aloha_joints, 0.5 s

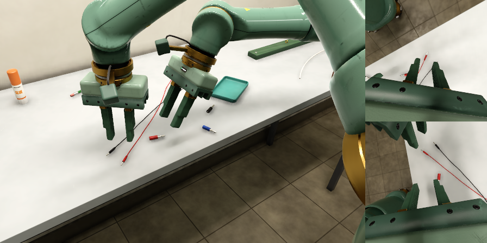R joints 92 -12 -83 60 -115 77 -44, 517 214 79, 0 49 -87, 100 1 0, 35. L joints 133 -23 137 98 40 66 70, 520 330 82, -5 4 -100, 65 76 0, 29. Torso joints 232. Camera 74 494 460, 65 -46 -60, -56 -83 2
[2.320, -0.403, 2.395, 1.706, 0.693, 1.146, 1.218, 0.26, 1.601, -0.207, -1.447, 1.039, -2.010, 1.341, -0.764, 0.31, 0.232]

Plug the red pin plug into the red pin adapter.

[2.253, -0.373, 2.450, 1.647, 0.712, 1.051, 1.156, 0.26, 1.502, -0.247, -1.432, 0.942, -2.148, 1.136, -0.470, 0.31, 0.232]
